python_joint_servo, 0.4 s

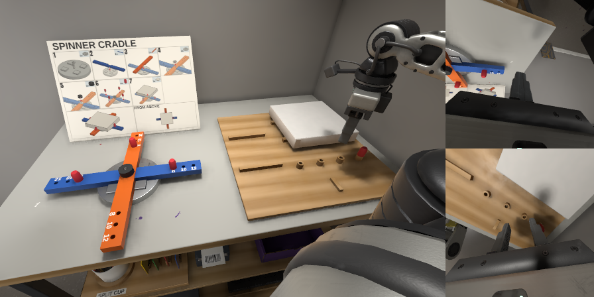R joints 85 117 -78 109 -85 96 -22, 215 -552 110, 0 0 -100, 26 -97 0, 40. L joints 112 41 -110 116 -110 69 54, 496 140 130, 55 -2 -84, 37 90 22, 0. Torso joints 380. Base. Head -40 40. Camera 105 -55 402, 58 -49 -64, -65 -76 0
right.servo_j([1.477, 2.044, -1.366, 1.907, -1.488, 1.669, -0.392])
right.gripper.move(0.040)
left.servo_j([1.960, 0.724, -1.916, 2.032, -1.922, 1.202, 0.946])
left.gripper.move(0.000)
torso.move(0.380)
base.move(0.000, 0.000, 0.000)
head.move(-0.704, 0.701)

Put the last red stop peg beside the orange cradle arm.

right.servo_j([1.506, 2.095, -1.418, 1.769, -1.522, 1.659, -0.586])
left.servo_j([1.925, 0.759, -1.893, 1.991, -1.969, 1.203, 1.311])
torso.move(0.382)
head.move(-0.701, 0.701)
